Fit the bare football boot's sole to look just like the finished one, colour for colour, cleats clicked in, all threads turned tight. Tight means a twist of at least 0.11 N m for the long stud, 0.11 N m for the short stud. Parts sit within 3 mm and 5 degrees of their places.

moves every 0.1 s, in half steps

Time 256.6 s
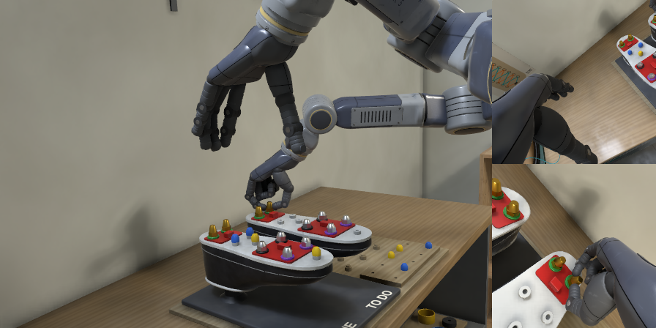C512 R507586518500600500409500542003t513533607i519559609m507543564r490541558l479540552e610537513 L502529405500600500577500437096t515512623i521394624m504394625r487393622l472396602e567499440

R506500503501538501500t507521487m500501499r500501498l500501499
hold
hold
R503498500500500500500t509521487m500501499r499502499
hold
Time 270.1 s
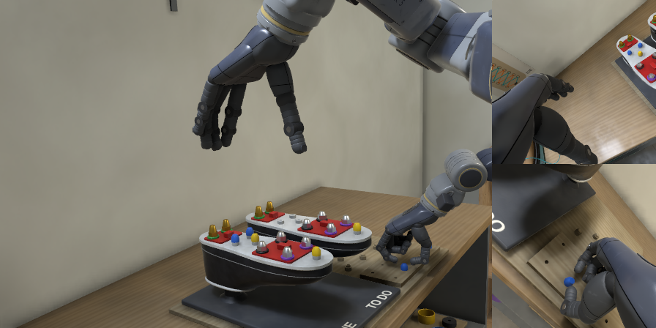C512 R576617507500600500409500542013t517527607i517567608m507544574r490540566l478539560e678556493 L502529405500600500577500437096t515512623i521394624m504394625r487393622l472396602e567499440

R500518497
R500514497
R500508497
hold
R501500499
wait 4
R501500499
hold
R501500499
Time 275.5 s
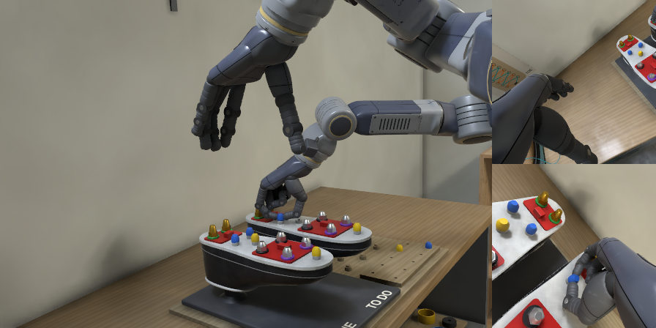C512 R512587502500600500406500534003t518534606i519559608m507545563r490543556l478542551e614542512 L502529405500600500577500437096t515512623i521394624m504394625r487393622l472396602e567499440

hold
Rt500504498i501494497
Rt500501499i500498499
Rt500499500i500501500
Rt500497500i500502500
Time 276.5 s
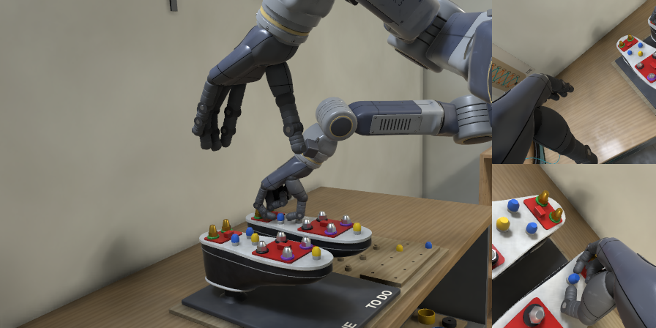C512 R513587502500600500406500534011t518529606i518565608m507544564r490542556l478542551e614542512 L502529405500600500577500437096t515512623i521394624m504394625r487393622l472396602e567499440

R500490497i499501500m500498507r500497505l501498506
R501482499m499500506r500499506l500499504
R499480499t500499500m499500504l500500503
R494482500m500501503r500501503l500500502
R483490501r500500502
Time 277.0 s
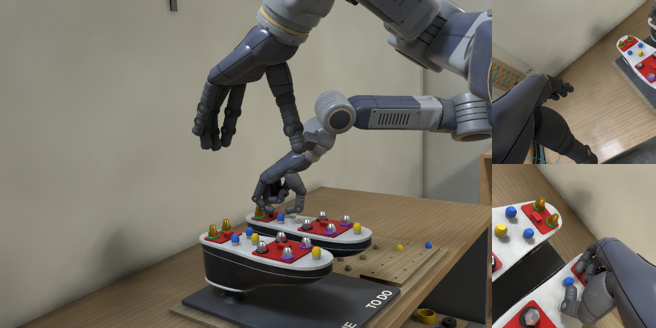C512 R512583502500600500406500534011t518528606i517566608m506543573r490541564l478540557e613540512 L502529405500600500577500437096t515512623i521394624m504394625r487393622l472396602e567499440

R475496501r500500502
R483506501m500500501l501500501
R494514500e491498498
R501518499
R504522498l500499501
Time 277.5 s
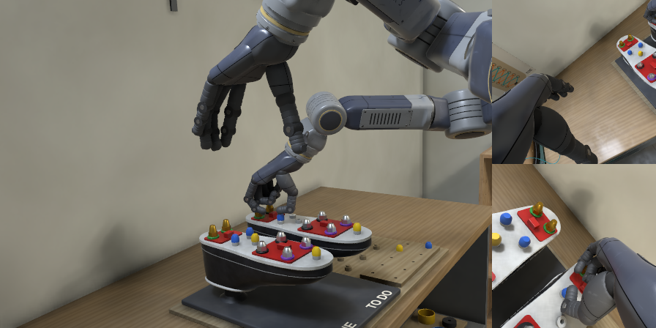C512 R508584503499600500406499534011t517529604i517566608m506543574r490541566l479540559e610539512 L503529404500600500577500437096t515512623i521394624m504394625r487393622l472396602e567499440

R503526500500500497500t500499503
R500528500t500498503
Rt500498505
R501528501500500500500
Rt501497506
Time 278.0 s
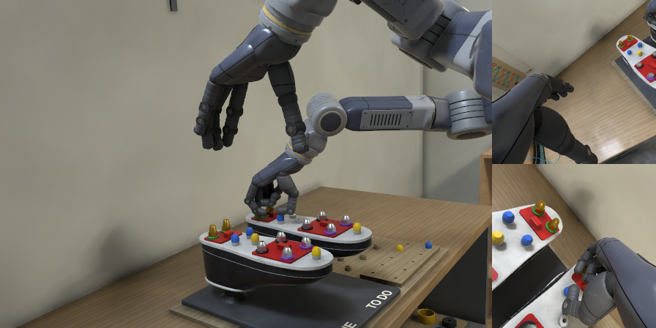C512 R508585502500600500406500534009t516530603i517566608m506543574r490540566l479539560e609540511 L503529404500600500577500437096t515512623i521394624m504394625r487393622l472396602e567499440

Rt501496507
R500524503t501494507i500501500
R501506501
R509486502t502494507
R542482514500504500500t501493506
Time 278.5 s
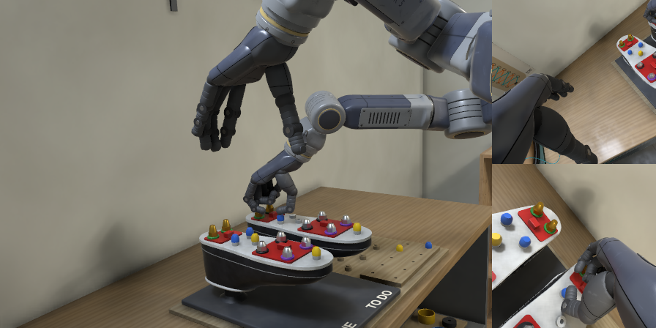C512 R508583503501600500406501534013t518528608i517567608m506544574r490540566l479539560e609539512 L502529405500600500577500437096t515512623i521394624m504394625r487393622l472396602e567499440

R582486526501508501500t501495503e573506524
R606500532500510503500t499501497e594516521
R611514536500512500500t499504496e601524511
R606526538499512499500t499504496e600528500
R602532537499512499500e603528491
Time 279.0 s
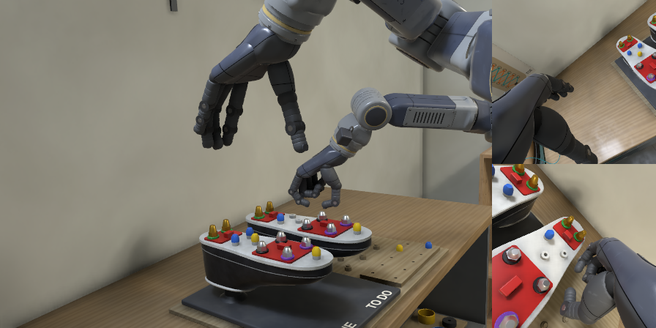C512 R534585512500600500410500543014t517526608i517567608m506544574r490540566l479539560e635544515 L503528405500600500577500437096t515512623i521394624m504394625r487393622l472396602e567499440

R602534534501510499500e603528483
R603534535501510499500e601526473
R603536535499512499500e600522465
R603536535500512500500e596518458
R603538535501512499500e590514452
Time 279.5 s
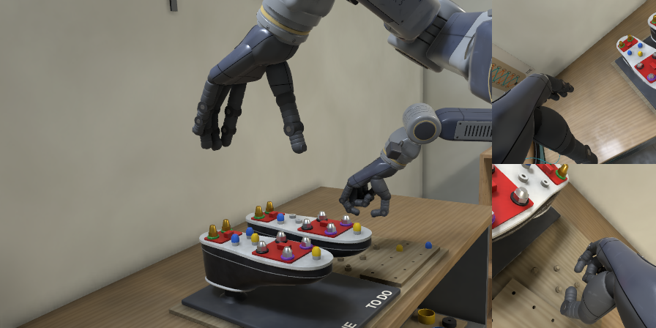C512 R562595523499600500415499552013t517527607i517567608m506544574r490540566l479539560e664551507 L503529405500600500577500437096t515512623i521394624m504394625r487393622l472396602e567499440

R602540534500512497500e584510447
R599544534499512499500e578504444
R598546533500510500500e571500443
R593546531501510499500
R585546529500510500500
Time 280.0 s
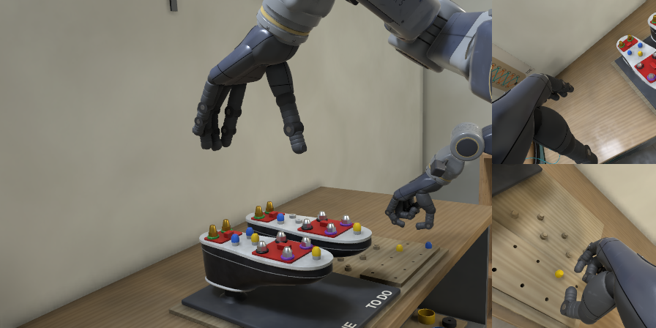C512 R589607532500600500421500561013t517527607i517567608m506544574r490540566l479539560e685553491 L502529405500600500577500437096t515512623i521394624m504394625r487393622l472396602e567499440

R562542521500508500500
R539534511
R517518502
R506506500
hold
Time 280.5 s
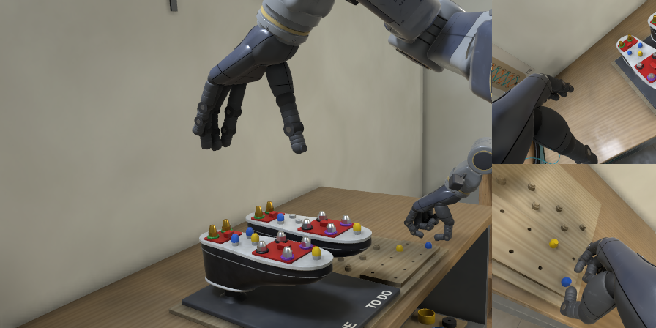C512 R599615536500600500423500564013t517527607i517567608m506544574r490540566l479539560e689553485 L502529405500600500577500437096t515512623i521394624m504394625r487393622l472396602e567499440

hold
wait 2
R500496497
R497496497
hold
R500498497
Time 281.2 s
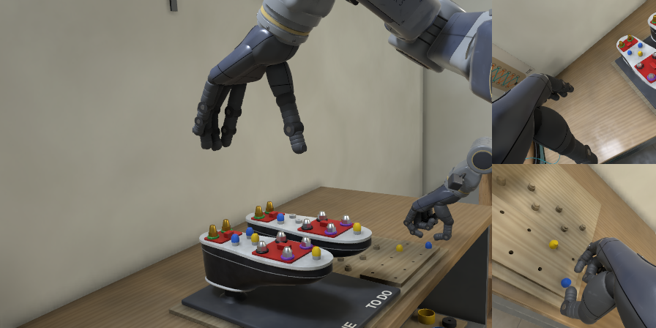C512 R599614536500600500423500564013t517527607i517567608m506544574r490540566l479539560e689553485 L502529405500600500577500437096t515512623i521394624m504394625r487393622l472396602e567499440

hold
hold
R500508497
R498518496
R497520497
R499518499
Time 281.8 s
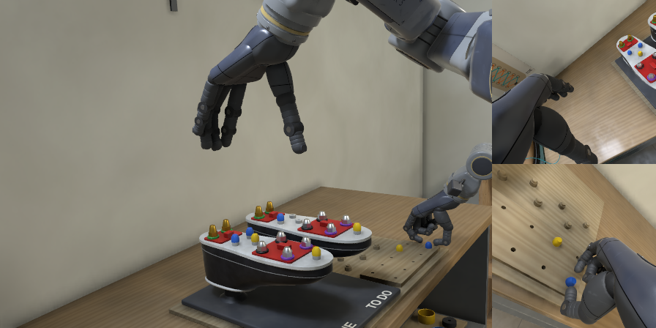C512 R598618536500600500423500564013t517527607i517567608m506544574r490540566l479539560e688554485 L502529405500600500577500437096t515512623i521394624m504394625r487393622l472396602e567499440

R501512499
R501508499
hold
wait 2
Rt500503500i500495500
hold
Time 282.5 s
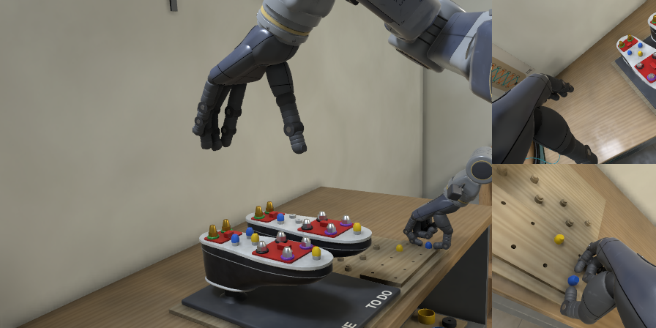C512 R598620536500600500423500564012t517528607i517566608m506544574r490540566l479539560e688555484 L502529405500600500577500437096t515512623i521394624m504394625r487393622l472396602e567499440

Rt500503500i501495500
Rt500503500i501495500
Ri501495500
Rt500503500i500495500
Rt500499499i500499499
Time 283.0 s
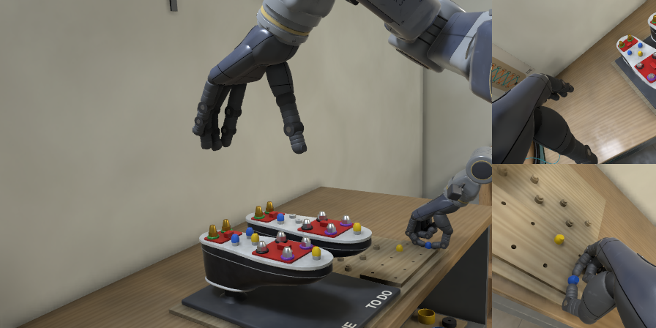C512 R598620536500600500423500564005t517532607i518559608m506544574r490540566l479539560e688555484 L502529405500600500577500437096t515512623i521394624m504394625r487393622l472396602e567499440

Rt500502498i500497498m500500498r500500499l500500499
Rt501505497i501495497m500500497r500500497l501500497
Rt501506497i501495497m500500497
R500486497t501507497i501493497m500500497r500500497l501501497
R498464496m500500497r500500497l501500497
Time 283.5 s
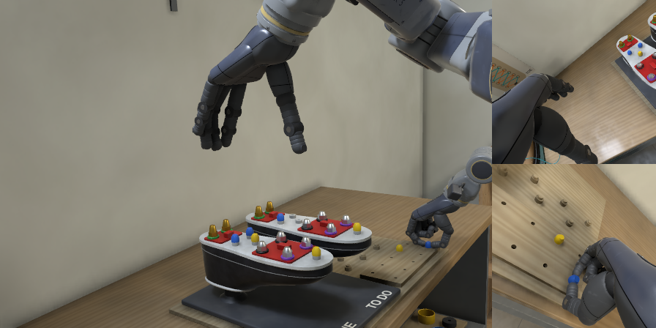C512 R598619536500600500423500564003t518533606i518558607m507544571r490540563l479539557e688555484 L502529405500600500577500437096t515512623i521394624m504394625r487393622l472396602e567499440

R481446491500504500500m500500497l500500498e497486519
R452436481500508500500m500500497r500500497l500500498
R425436472500510500500
R409440469500512500500m500500497r500501497l500501498
R404446466500514500500
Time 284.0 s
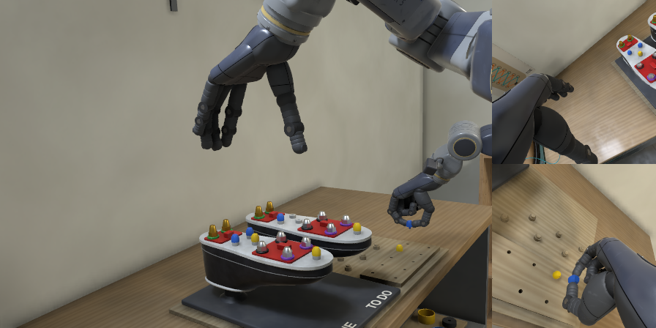C512 R584603531500600500428500569003t518533606i518559608m507544566r491540559l479540553e679557492 L502529405500600500577500437096t515512623i521394624m504394625r487393622l472396602e567499440

R402450465500514500500i502492496m500500497r499501498l500501498e405510559
R401452463501512499500e396500560
R398454463501512501500e388494554
R398458463501514501500i501492496m500501499r500501499l500501499e382486546
R398460463500514500500e377480536
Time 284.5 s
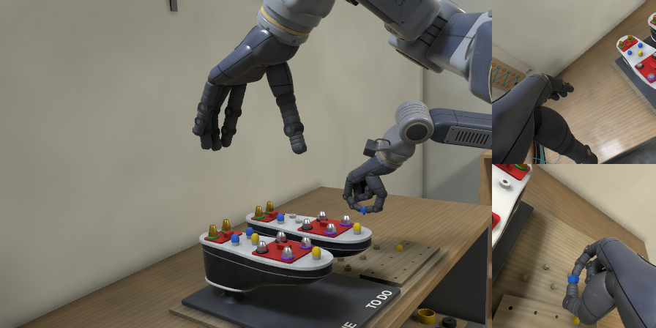C512 R557591522500600500437500578003t518533606i519558608m507544563r490541557l478541551e650556507 L502529405500600500577500437096t515512623i521394624m504394625r487393622l472396602e567499440

R395462461500512500500e374474525
R395464461501512501500e373470514
R398468461501512501500e378468502
R402474462501512501500e385468489
R418486468501508501500
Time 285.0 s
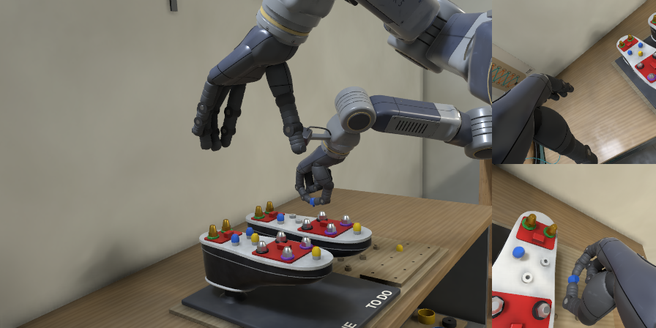C512 R528582513501600500448500585003t518533606i519558608m507545563r490542556l478542551e617548510 L502529405500600500577500437096t515512623i521394624m504394625r487393622l472396602e567499440

R441500476500504500500
R467506486500502500500
hold
R500500497
hold
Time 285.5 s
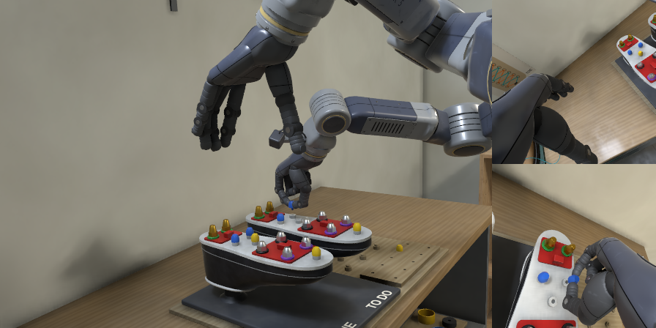C512 R520583510501600500449500586003t518533606i519558608m507545563r490542556l478542551e608546507 L502529405500600500577500437096t515512623i521394624m504394625r487393622l472396602e567499440

Rt500505498r500501499
hold
hold
R503500500
hold
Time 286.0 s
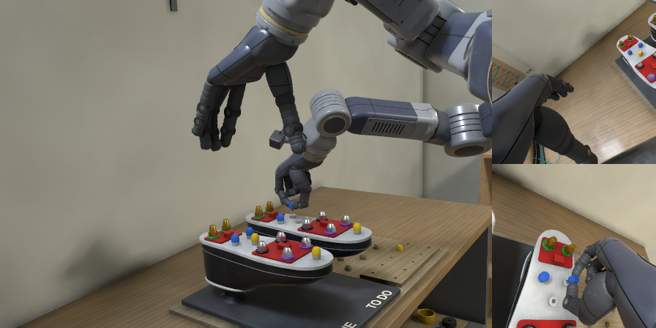C512 R520583510501600500449500586003t518533606i519558608m507545563r490543556l478542551e608547507 L502529405500600500577500437096t515512623i521394624m504394625r487393622l472396602e567499440

hold
hold
R501504499
R500510500
R500512500
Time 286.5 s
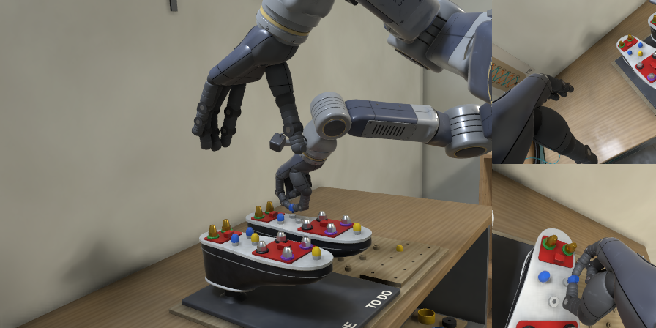C512 R520585510501600500449500586003t518533606i519558608m507545563r490543556l478542551e608547507 L502529405500600500577500437096t515512623i521394624m504394625r487393622l472396602e567499440

R501510499
R503508497
R501504499
R500502497
hold
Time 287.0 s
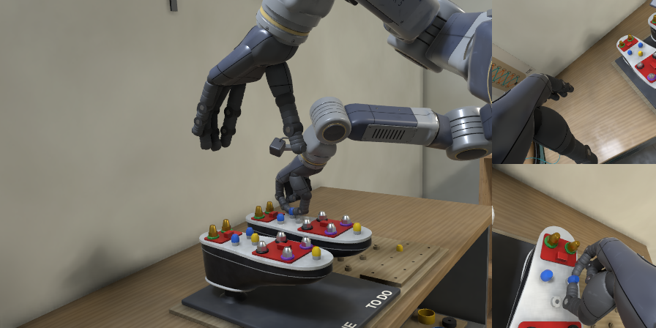C512 R519587510501600500449500586003t518533606i519558608m507545563r490543556l478542551e608548506 L502529405500600500577500437096t515512623i521394624m504394625r487393622l472396602e567499440

hold
Rt500504498i501494496
Rt500501499i500498499
Rt500499500i500501500
Rt500497500i500502500
Rt500496500i500503500
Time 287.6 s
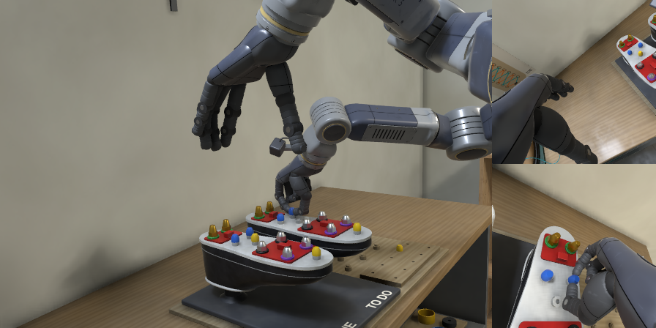C512 R519587510501600500449500586005t518532606i519560608m507545563r490543556l478542551e608548506 L502529405500600500577500437096t515512623i521394624m504394625r487393622l472396602e567499440

Rt500495501i500504500
Rt500497500i499505500m500499505r500498504l500499504
Rt500499500m500498507r500499503l500499503
Rm500499509r500498507l501498505
R503490497t500501500r500499504l500500503
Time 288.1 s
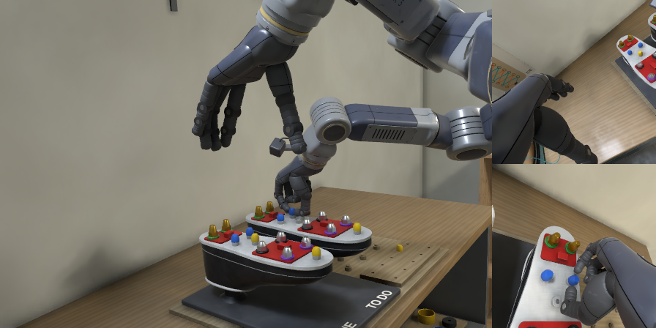C512 R519587510501600500449500586011t518528607i518566608m507543570r490541560l478540554e608548506 L502529405500600500577500437096t515512623i521394624m504394625r487393622l472396602e567499440

R501484499m500501504l500500503
R500480500r500500502l500500503
R497482503r500500502l500500502
R491488510r500500502
R487498518r500500502l501500501
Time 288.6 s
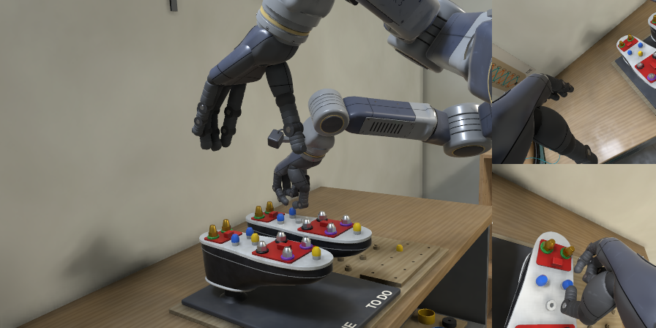C512 R518583511501600500449500586011t518528607i518566608m507544574r490540564l478540558e607546507 L502529405500600500577500437096t515512623i521394624m504394625r487393622l472396602e567499440

R489508512e494494500
R497514503
R501516499l500499501
R503522497t500499501
R501526499
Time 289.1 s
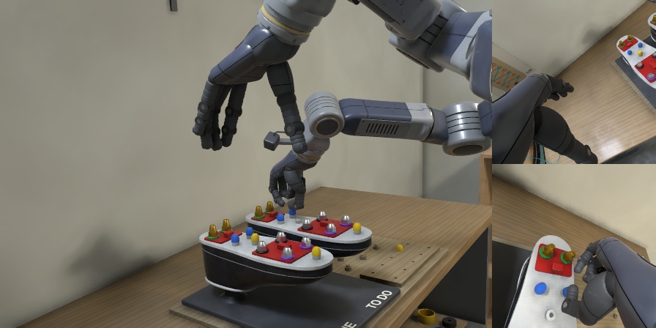C512 R517584513500600500449500586010t517530604i518566608m507544574r490540566l479539560e606546507 L503529404500600500577500437096t515512623i521394624m504394625r487393622l472396602e567499440

R501530501
R501528501t501497505
Rt502496506 L497500503
hold
R503526503t503495507
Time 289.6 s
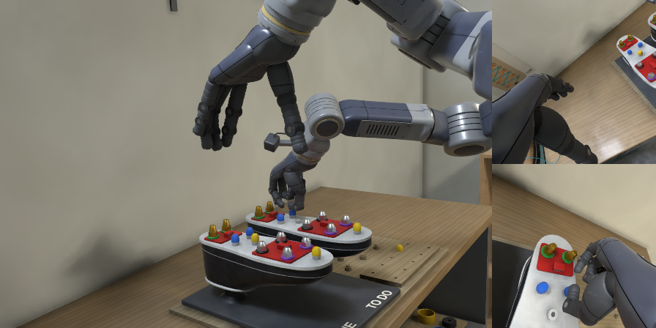C512 R517585512500600500449500586009t516531603i518566608m507544574r490540566l479539560e606546506 L503529404500600500577500437096t515512623i521394624m504394625r487393622l472396602e567499440

R503522503t503493507i500501500
R503504503t503492508
R509486502
R541484508501498501500t502493506e538502518
R580492519501496501500t501495503e578514525
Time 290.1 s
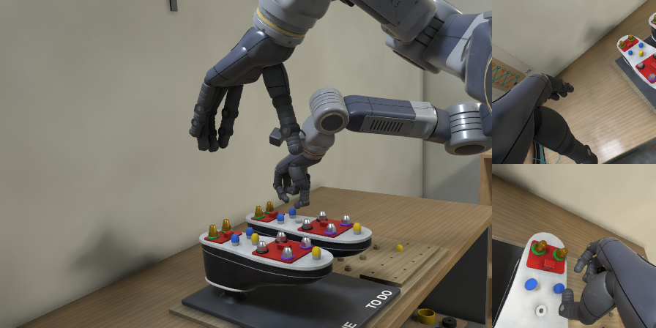C512 R522583515500600500449500586017t519523611i518567608m507544574r490540566l479539560e609546508 L501529405500600500577499437096t515512623i521394624m504394625r487393622l472396602e567499440

R602510528501494501500t499501498e601528520
R606528529500492500500t498504496e609536508
R603542532500492500500t498505496e613540495
R598546533500492500500e613536484
R598550530499492499500e609532473
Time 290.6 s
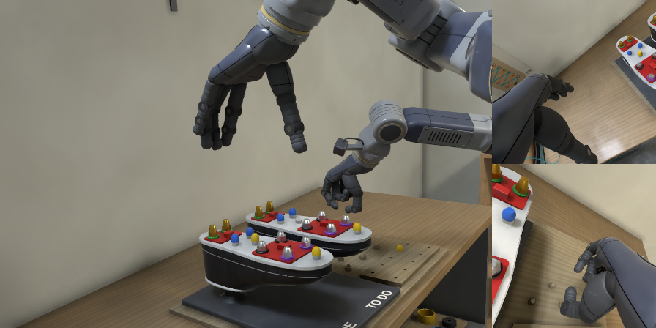C512 R550592524499600500442500582013t517527607i518567608m507544574r490540566l479539560e640556509 L502529405500600500577500437096t515512623i521394624m504394625r487393622l472396602e567499440

R598550530500492497500e606528464
R598552530501492499500e602522457
R596556528500492500500e596516452
R589558527500494500500e586510451
R577558522500494500500
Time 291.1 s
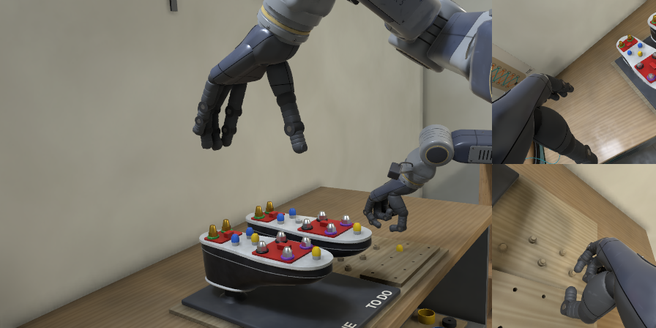C512 R575607532500600500437500577013t517527607i518567608m507544574r490540566l479539560e667561497 L503528405500600500577500437096t515512623i521394624m504394625r487393622l472396602e567499440

R556550516
R534540510500498500500
R516522504
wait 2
R500498497
R500500497
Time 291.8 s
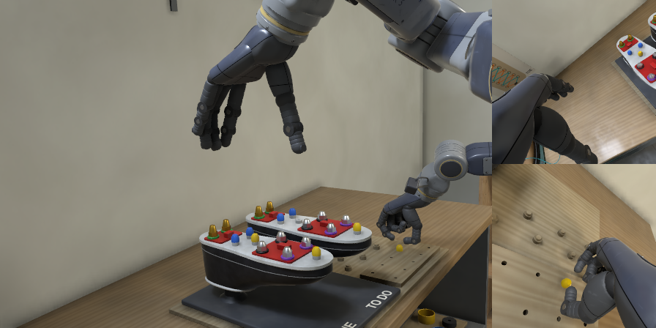C512 R581615534499600500435500576013t517527607i518567608m507544574r490540566l479539560e674562491 L502529405500600500577500437096t515512623i521394624m504394625r487393622l472396602e567499440

R500508497
R500516497
R500518497
R501518499
R503514497
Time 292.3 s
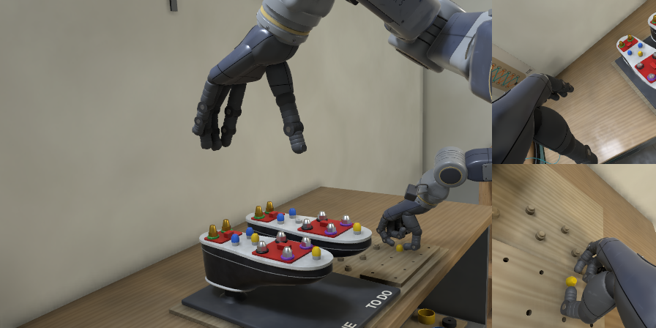C512 R581619534500600500435500576013t517527607i518567608m507544574r490540566l479539560e674564489 L502529405500600500577500437096t515512623i521394624m504394625r487393622l472396602e567499440

R501508496
R500502497
hold
Rt500500499
hold
Rt500502500i500496500
Rt500504500i500495500
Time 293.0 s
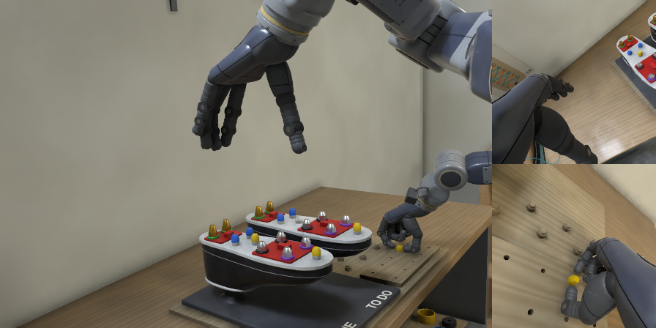C512 R581620534499600500435500576011t517528606i518565608m507544574r490540566l479539560e674564489 L502529405500600500577500437096t515512623i521394624m504394625r487393622l472396602e567499440

Rt500504500i500495500
Rt500503500i500495500
Rt500502500i500495500
Rt500502500i500495500
Rt500499499i500499499
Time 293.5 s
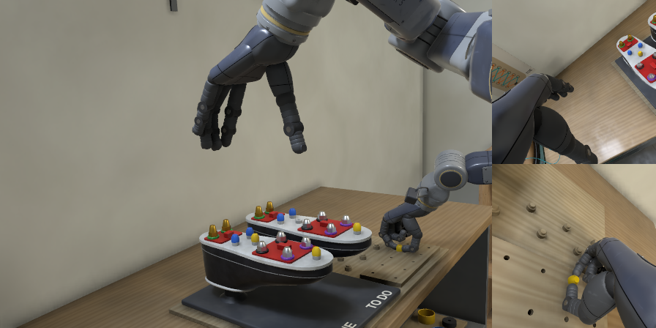C512 R581620534499600500435500576004t517532607i518559608m507544574r490540566l479539560e674564489 L502529405500600500577500437096t515512623i521394624m504394625r487393622l472396602e567499440

Rt501502498i501498498m500500499r500500499l500500498
Rt501505497i501495497m500500497r500500497l501500497
Rt501506497
R500494497t500506498i501493498m500500497r500500497l501501497
R500476497i501493497m500500497r500500497
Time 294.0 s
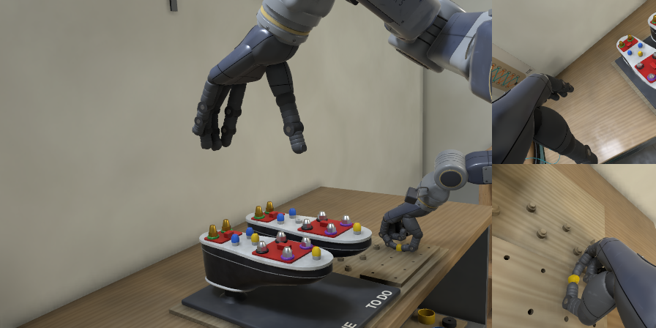C512 R581619534500600500435500576003t518533606i518558608m507544570r490540562l479540556e674564489 L502529405500600500577500437096t515512623i521394624m504394625r487393622l472396602e567499440

R494452495m500500497l500500498e499482521
R472434483501496499500m500500497r500500497l500500498
R448426468500494500500
R427428458500494500500m500500497r500501497l500501498
R417432451500492500500e427482555
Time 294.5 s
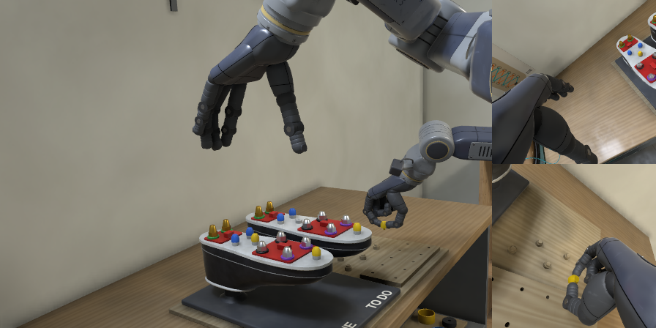C512 R569602527500600500432500574003t518533606i518558608m507544566r491541558l479540553e667561497 L502529405500600500577500437096t515512623i521394624m504394625r487393622l472396602e567499440

R413438450500492500500m500500497l500501498
R411440449500492500500m500501498r499501498
R411444449500492500500
R410448447500492500500e398470534
R407452445500492500500m500500499r500502499l500501499e395464529
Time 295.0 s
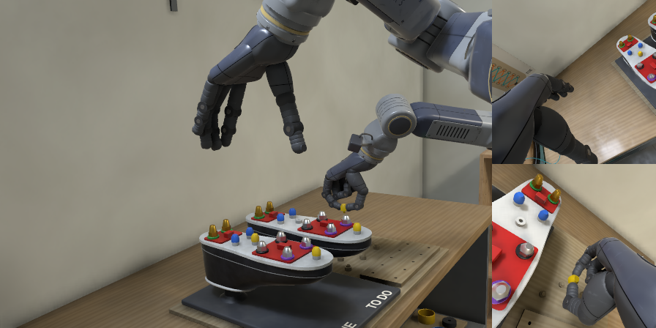C512 R544587514500600500427500568003t518533606i518558608m507545563r490542556l478541551e642554510 L502529405500600500577500437096t515512623i521394624m504394625r487393622l472396602e567499440

R407456445501492501500e393466516
R408466446501492501500e398470504
R414478448500494500500e408474494
R437500462499496501500e434488489
R464516475
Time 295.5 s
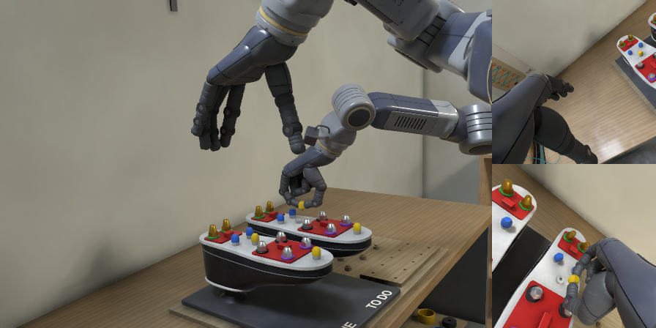C512 R523582502501600500423501564003t518533606i518558608m507545562r490543555l478542551e617547511 L502529405500600500577500437096t515512623i521394624m504394625r487393622l472396602e567499440

R485514489501498501500
R498504496
hold
hold
R501506499
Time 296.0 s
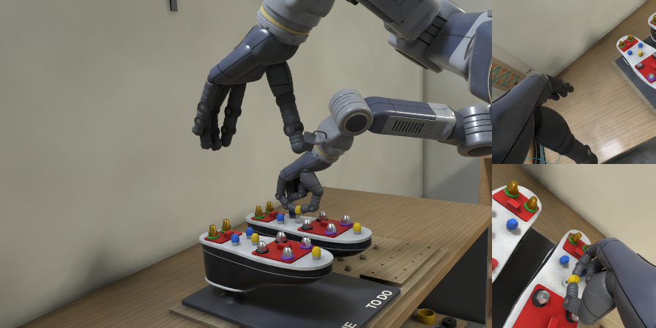C512 R522583501500600500423500564003t518533606i518558608m507545562r490543555l478542551e615548510 L502529405500600500577500437096t515512623i521394624m504394625r487393622l472396602e567499440

R501512499
R501512499
R501508499
R501506499
R501506499
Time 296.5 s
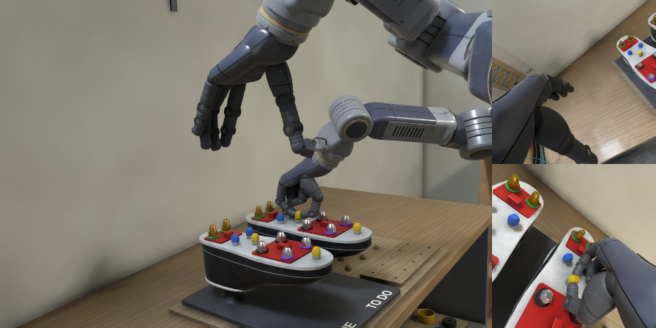C512 R522586501500600500423500564003t518533606i518558608m507545562r490543555l478542551e616549509 L502529405500600500577500437096t515512623i521394624m504394625r487393622l472396602e567499440

hold
R503500497
hold
hold
Rt500503499i501496498
Rt500499500i500499500
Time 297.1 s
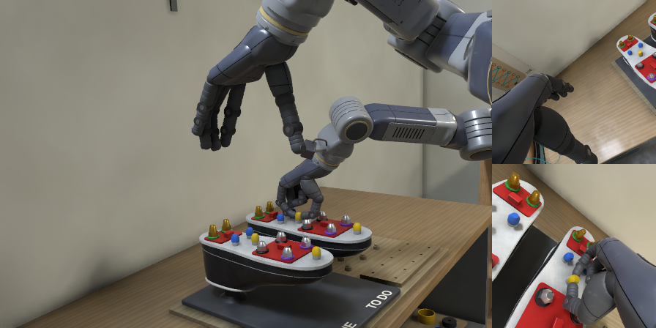C512 R522587501500600500423500564003t518533606i518559608m507545562r490543555l478542551e616549509 L502529405500600500577500437096t515512623i521394624m504394625r487393622l472396602e567499440

Rt500498500i500501500
Rt500497500i500503500
Rt500496500i500504500
Rt500496500i499506500m500499503r500499502l500499501
Rt500498500i499504500m500499507r500496504l501497503
